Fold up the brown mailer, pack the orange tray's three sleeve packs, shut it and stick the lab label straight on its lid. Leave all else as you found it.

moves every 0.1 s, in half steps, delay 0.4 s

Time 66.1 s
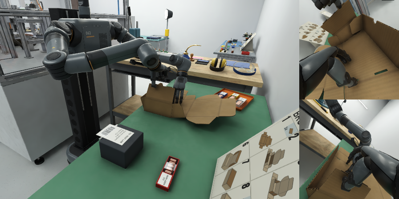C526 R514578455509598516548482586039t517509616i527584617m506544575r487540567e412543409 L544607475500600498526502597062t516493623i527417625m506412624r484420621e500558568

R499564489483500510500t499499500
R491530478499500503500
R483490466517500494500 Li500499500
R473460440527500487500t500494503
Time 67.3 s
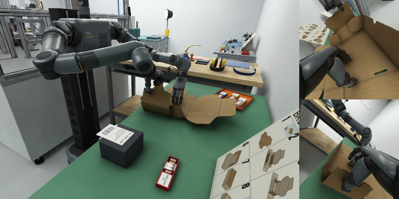C526 R505579438510598517547480586041t516506617i527584617m506544575r487540567e405542406 L544607475500600498526502597061t516493623i527417624m506413624r484420621e500558568

R505502497
hold
hold
hold
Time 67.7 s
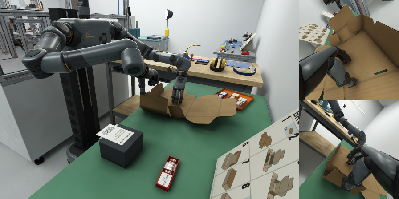C526 R500575429514596523547474584039t517508616i527584617m506544575r487540567e398541404 L544607475500600498526502597061t516493623i527417624m506413624r484420621e500558568

R507504497
hold
R505504497
R505504497
hold
R506498499501502502500
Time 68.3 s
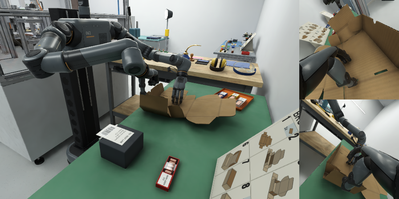C526 R500575429513597523547474584039t517508616i527584617m506544575r487540567e399540404 L544607475500600498526502597062t516493623i527417624m506413624r484420621e500558568

R513474496499512503500
R524452495496522506500t500499501i500501502
R536456514495530509500
R546474536495536509500t500498503i500502504
R552498557495538509500t500498503i500502503
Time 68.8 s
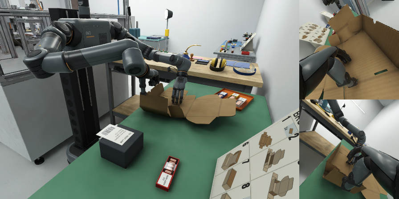C526 R501575429513597523548474584039t517508616i527584617m506544575r487540567e399540404 L544607475500600498526502597062t516493623i527417624m506413624r484420621e500558568

R555520569494538510500i500502503
R553544568494538510500t500498504i500502503
R546564564495538507500
R539580552495536507500
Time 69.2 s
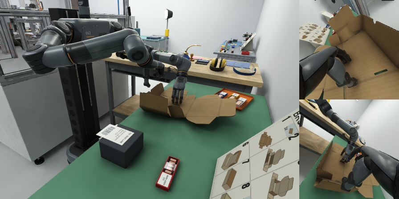C526 R507566432511598517566480573042t517507617i527586619m506544575r487540567e401536403 L544607475500600498526502597062t516493623i527417624m506413624r484420621e500558568

R532592538495536507500 L501518502
R527606525495538509500 L501490502
R521612516495536509500 L499456503
R514600511495532507500t500499500e517546530 L495418507497496499500t501503500i501494500m500497500r499490500
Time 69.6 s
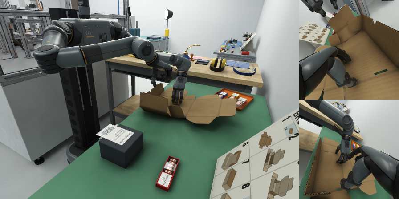C526 R518574446507599508585489551046t517504622i527589623m506544575r487540567e409537406 L544607475500600498526502597062t516493623i527417624m506413624r484420621e500558568

R507582510495526504500 L484402517493490499500t501502500i500496500m500499500r499492500
R503558507496514502500 L471414532484482499500t500505500i501494500m500497500r499491500
R499544503 L463434547478472500500t500502500i500498500m500499500r500497500
R500528500 L453456563470464501500t500504500i500497500m500497500r500496500
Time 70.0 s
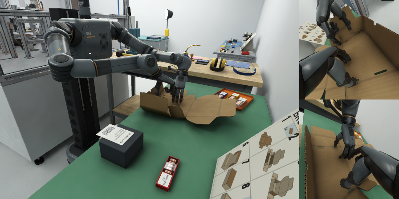C526 R523595452502600503596497526046t517504623i527589624m506544575r487540567e415547412 L544604475500600500526501597062t516493623i527416625m506413625r484420621e501557569

R500516500 L440468573462456500500t500502500m500498500r500498500
L433476577460452499500t500503500i500497500m500497500r500497500
R497516499t500502500 L434482574460454499500
L446494559464462499500t500502500i500498500m500498500
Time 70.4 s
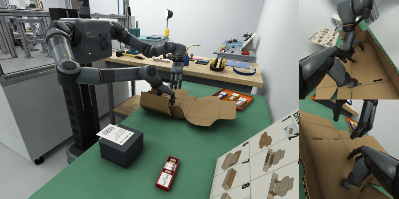C526 R524609453500600501599500514047t517503623i527589624m506544575r487540567e417554416 L538585481502599488512511599070t517496623i527410625m506410625r484410621e499557585

Rt501502500 L463504542475472499500
L484506523487486500500
L498504505496496502500
Rt502501500
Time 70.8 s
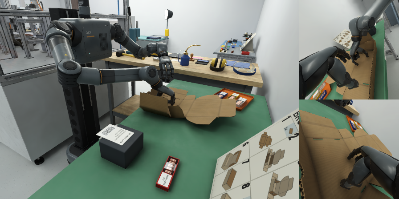C526 R525609453499600500599501515048t516502622i527589624m506544575r487540567e417554416 L525578497512592462480540589075t517499623i528407625m506407625r483407621e475566613

hold
hold
Rt502502500
L503504501
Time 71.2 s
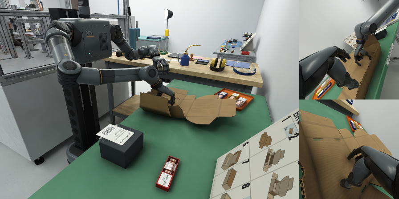C526 R524609453499600500599501515047t516503622i527589624m506544575r487540567e417554416 L519578503518586453469551581077t517500623i528407625m506406625r483407621e460571619

L504504500
hold
hold
hold
Li500499500m500501500
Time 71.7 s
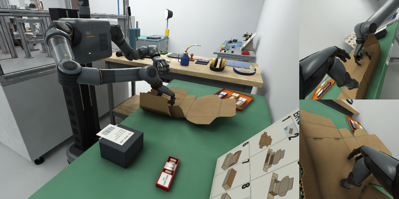C526 R524609453499600500599501515047t517503622i527589624m506544575r487540567e417554416 L519578503518587453469550581077t517500623i528407625m506406625r483406621e460571619

Lt500503500i500496500m500513497r501507499
Rt502502500 Lt500508500i501492500m500532485r502529492
Lt500510499i501490499m500544464r504548471
Lt501509499m500532459r503543455
Lm500516472r501522457
Lt500503499
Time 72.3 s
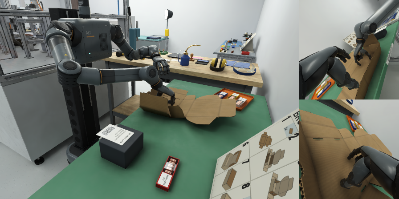C526 R524609453499600500599501515047t517503623i527589624m506544575r487540567e417554416 L520579503518587453469550581077t517501623i528405625m506410624r483408621e460571619

Lm500502493
Lr500500497
hold
hold
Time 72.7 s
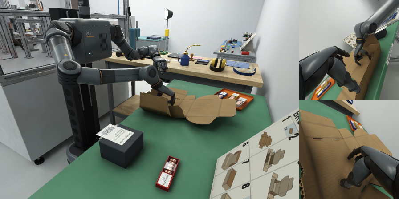C526 R524609453499600500599501515047t517503623i527589624m506544575r487540567e417554416 L520579503518587453469550581071t517512622i529395624m506454582r487460577e460571619

hold
hold
hold
Rt502503500
hold
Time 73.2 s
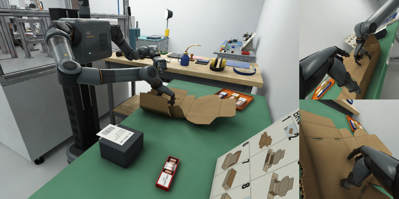C526 R524609453499600500599501515047t517503623i527589624m506544575r487540567e417554416 L520579503518587453469550581071t517513622i529395624m506456575r487460567e460571619

hold
hold
Rt502504500
Rt502504501
hold
Rt502505501
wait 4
Rt503506500
hold
hold
hold
Rt502507501
Lt500497501
L506528499t500488502i499506501
L515568499500498500500i499511501
L522586496i499507501
L524586491t500497500i500505500
L535566481500506500500t500495501i500504501r500500499
L551540473500514500500t500486501i499513501m500500497r500500497
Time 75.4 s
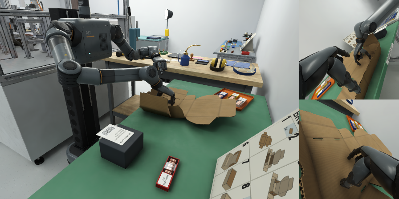C526 R524609453499600500599501515046t517504623i527589624m506544575r487540567e417553416 L520581503518587453469550581066t517509623i529397624m506456575r487460567e460572618

L553518468500520500500t500497500i500501500m500500499r500500499
L543506464500524500500t500492500i500506500m500500499r500500499e585456479
L527496460500526500500t499507499i500494499m500500502r500500502
L513488458500530500500t499507499
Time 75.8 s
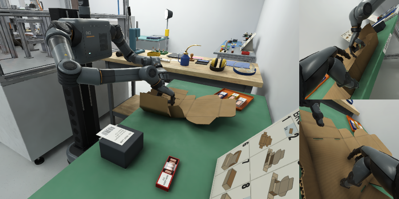C526 R524609453499600500599501515046t517504623i527589624m506544575r487540567e417554416 L525598500517587453470550581052t517500624i528407625m506456575r487460567e461573616

L501482455500536500500t499508499r500500501
L488480452500540500500
L477488456500544500500t500498501i500504498
L468500460500546500500i500505497
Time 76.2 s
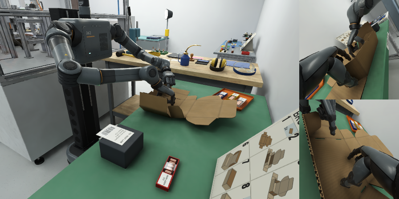C526 R525609453499600500599501515045t517505623i527589624m506544575r487540567e417554416 L534600493509587451484550585045t518495624i527412626m506456574r487460566e479565611

L463512469500540500500i499509490
Rt503505500 L461522474501532502500i499509489
Rt503504500 L464522484501524502500t501492501i500503503m500500499r500500499
L465518492500518500500t501489501i500502504m500500498r500500498
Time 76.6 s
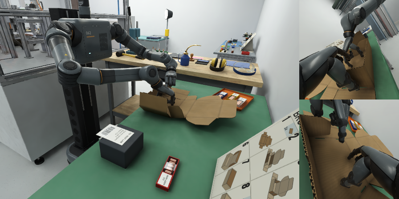C526 R525609453499600500599501515045t517505623i527589624m506544575r487540567e417554416 L531597483495587450510550586057t517505623i528409625m506456575r487460567e489563600

L471512499500514500500t501488500i500503502m500500497r500500497
L476506501501510502500t501491500i500505497m500500497
L483502502501506502500t501492500i500504497m500500497r500499498
Rt502505501 L487500502500504500500t501493500i500504497
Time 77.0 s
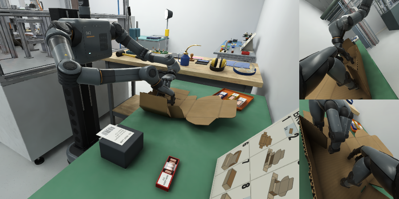C526 R524609453499600500599501515045t517505623i527589624m506544575r487540567e417554416 L522600478482587453532550581048t516502624i527419617m506456575r487460566e491566590

L504502500500498500500t502492500i500504497r500499499
L530502497501488502500t502492500i500503498m500500499r500500499
L550490503499480503500t501494499i500502498m500500499r500500499e506490508
L558472514500474500500t500495499i500502498m500500499r500500499
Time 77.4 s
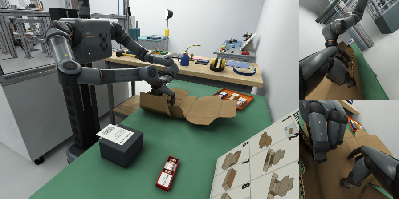C526 R525609453499600500599501515046t518504623i527589624m506544575r487540567e417554416 L517601478478587455538550578036t516492624i526423618m506456571r487460563e491567590

Rt501506500 L555446527500470500500t500496499i500503499m500500499r500500499
L547420537500466500500t500496499i500502499
Rt500506500 L510424526511466499500t501500500i500500502
L459448502528468498500t500510501i501490508m500500503r500500502
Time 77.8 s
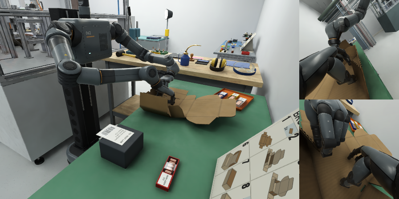C526 R524609453499600500599501515046t518504623i527589624m506544575r487540567e417554416 L522600478481587453532550580025t517483624i526428615m506456570r487459562e491566591

L425466483535470499500t499519501i501484510m500500505r500501505
L411486490524478499500t499519500i501483507m500500505r500501505
L406512508i501487504
L433538512t500506500
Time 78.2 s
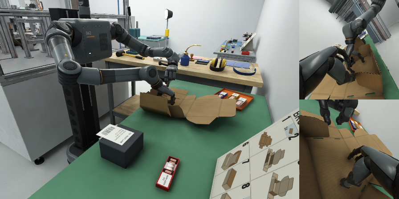C526 R524609453499600500599501515046t517504623i527589624m506544575r487540567e417554416 L530586485493588453512547587019t517479623i526430614m506456569r487459561e491558602

Rt500506501 L478554504i500497500m500500501
L515548490500500500500
L541528478
L546512476
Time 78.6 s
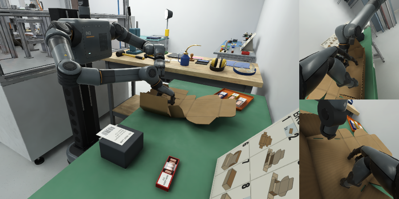C526 R524609453499600500599501514045t518505623i527589624m506544575r487540567e417554416 L511583484501595469498531595049t516498623i528410625m506456574r487460566e491552608

L541504480
L530502488
L514500493t500499500
L498494501
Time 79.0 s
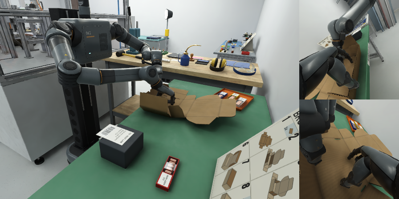C526 R524609453499600500599501515046t517504623i527589624m506544575r487540567e417554416 L512591483501595469498531595053t517501624i528407625m506456575r487460567e490556607

L482486509
Rt500505500 L479466512
L486448509i500502501
L518458505t500498500i500504500
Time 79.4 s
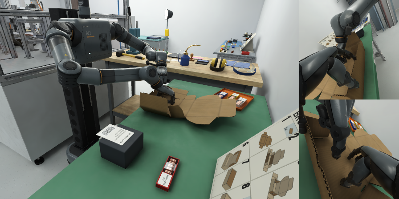C526 R524609453499600500599501514045t517505623i527589624m506544575r487540567e417554416 L517592480501595469498531595053t518501624i528407625m506456575r487460567e492556603

L555484503498500501500t499500500i500501500
L586502503496500500500t500497499i500502499
L607506506494500501500t500491500i499509500m500500499r500500499
L616504506494500501500t500499500i500501500r500499500
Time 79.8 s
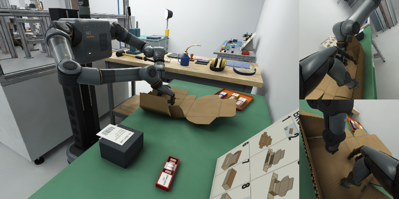C526 R524609453499600500599501514045t517505623i527589624m506544575r487540567e417554416 L514584482501595469498531595052t517500624i528407625m506456575r487460567e492553606

L618504505494500501500t500499497i500502494m500500501r500500501
L616510506493500499500t500498493i500501493m500500501r500500501
L613520508495500498500i500502494
L607530506495498498500t500494499i500505500m500500499r500500499
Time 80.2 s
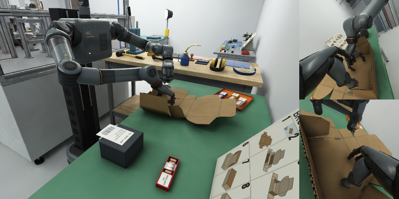C526 R524609453499600500599501514046t517504623i527589624m506544575r487540567e417554416 L530582483501594466498534594045t517496623i527412625m506456575r487460566e495550604

L605540505495498498500t500501499i500500499
L589548506t500500498
L573550505497498499500
L546538502m500500501r500500501
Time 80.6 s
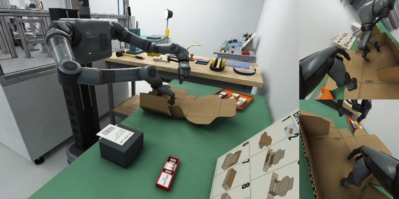C526 R524609453499600500599501514046t517504623i527589624m506544575r487540567e417554416 L555584485501592461498539592040t517492618i527416618m506456575r487460567e500551593

Rt501505500
L505504502
hold
Rt501506501 L504504498500500500500
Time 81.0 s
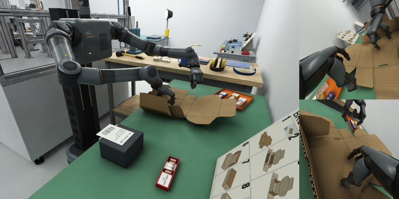C526 R524609453499600500599501514046t517504623i527589624m506544575r487540567e417554416 L574593486501591458498542591039t517491616i527416617m506456574r487460566e503552576

L508526494
L514554489500502500500
L513556485
L507534483
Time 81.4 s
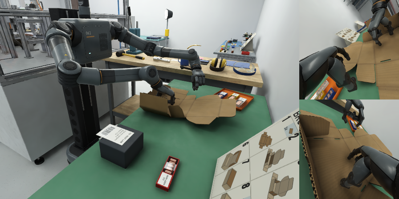C526 R524609453499600500599501514046t517504623i527589624m506544575r487540567e417554416 L576595487501591458498542591039t517491616i527416617m506456575r487460567e504552574

L499516480
L491506473
L486496476
Rt500506500 L486484485
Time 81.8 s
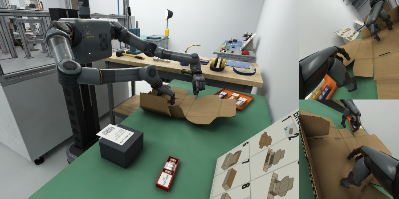C526 R524609453499600500599501514046t517504623i527589624m506544575r487540567e417554416 L578604484501590457499543590039t517491616i527416617m506456575r487460567e504552565

L484470490503500501500
L478458486506500499500i500501499e505494542
L474458477509500500500t500497500i500503500m500500499r500500499
L470466466512500501500t500490499i499509499m500500497r500500497
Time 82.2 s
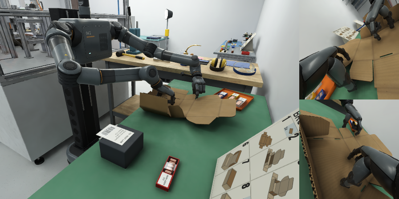C526 R524609453499600500599501514046t517504623i527589624m506544575r487540567e417554416 L576605480501591458499543591039t517491616i527416617m506456575r487460567e503552563

L468478457513500500500t501482498i499516497
L470488452513500500500t502476495i498521494m500500497r500500497
Rt501506501 L474500450513500500500t502482496i499515496m500500497r500500497
L474510446513500500500t501486497i499510497m500500497
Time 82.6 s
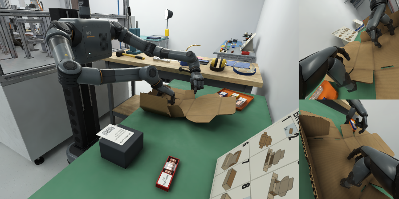C526 R524609453499600500599501515046t517504623i527589624m506544575r487540567e417554416 L571596477501592461499539592038t517492616i527417617m506456575r487460567e504552571

L479524448512500501500t501495498i500502499m500500499r500500499
L486530453512500501500t500507498i501492499m500500502r500500502
L492534460t499516497i502484498m500500505r500500504
Rt501505500 L496534469t499518498i502485498r500500504
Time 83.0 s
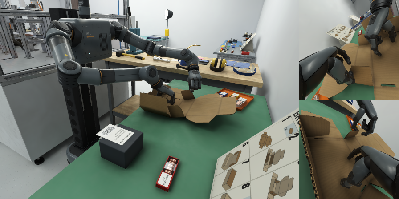C526 R524609453499600500599501514045t517505623i527589624m506544575r487540567e417554416 L564593467501596471499529596007t518470612i525438612m506456571r487460563e505549567

L500534478t499514499r500500503
L503530483t499510499
L503506496t500506498
L500472513t500505498i500498500
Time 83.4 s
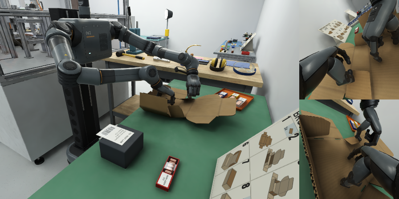C526 R524609453499600500599501514045t517505623i527589624m506544575r487540567e417554416 L560599457500598479498521598011t518473610i526433610m506456572r487460564e504549557

L503452534497500499500i500498500e517490558
L511446550493500499500t500503499
L517450558489500501500t500501501i500497503
L520458559487500502500t500499501i500498502
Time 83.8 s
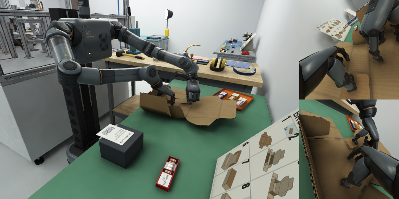C526 R524609453499600500599501514045t517505623i527589624m506544575r487540567e417554416 L560603454500598479498521598030t517487608i527424609m506456575r487460567e503549552

L506470564490492503500t500500503i500498503
L485484570494482501500t500500501i500499501
R499498498 L467492584493472499500t500502503i500498503
R497476499 L456490603493464499500t500501501i500499501
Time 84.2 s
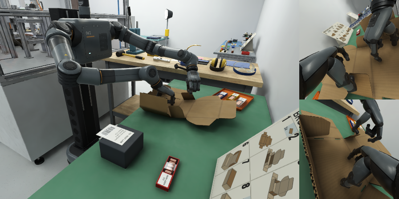C526 R524609453499600500599501515045t517505623i527589624m506544575r487540567e417554416 L562592464502597474498526597033t517488609i527422610m506456575r487460567e505548566

R499452498t500501500 L447490612493462499500t500502503i500498503
R498440501t499496500 L443488612491462500500i500499501
R498454501t499494499 L443492612490462498500t500502503i500498503
L446498608490462498500e390522595
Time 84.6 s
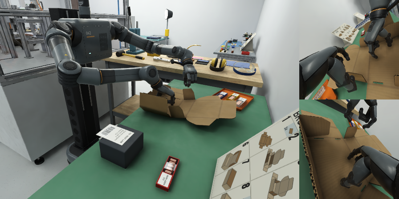C526 R524609453498600500599502514043t517507623i527589624m506544575r487540567e417553416 L559587480506595468486532594035t517489611i527419613m506456575r487460567e502550589

L455508595493466499500
Rt500499500 L466516581495470498500
L480512552497482499500
L493506521500492500500
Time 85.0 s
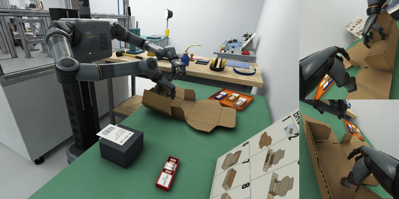C526 R524599453500600500599500514044t517506623i527589624m506544575r487540567e417550414 L548584505518592466460538583038t517491614i527417615m506456575r487460567e485548618

hold
L503504501
hold
hold
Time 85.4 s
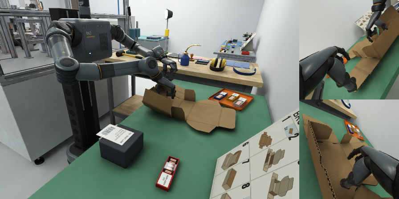C526 R524598453500600500599500514047t517504622i527589624m506544575r487540567e417550414 L540586522526590466445543572039t517491615i527416617m506456575r487460567e464555630

R498498501
R496496502 L498500501
R496498502 L498498501
L498498501
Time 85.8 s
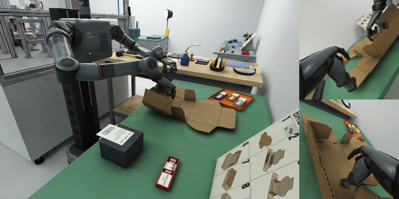C526 R524599453500600500599500514046t517504623i527589624m506544575r487540567e417550414 L540586522526591467444542571039t517491615i527416617m506456575r487460567e464555630

hold
hold
hold
Le494512496
